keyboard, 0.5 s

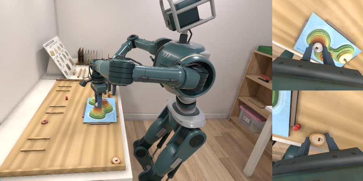R -123 553 1136, 0 100 0, -63 0 78, 47. L -159 482 844, 0 100 0, -49 0 87, 30. Base. Camera 574, 4 42 91, 100 -9 0

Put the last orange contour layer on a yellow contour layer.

R> x11 L> f5 z12
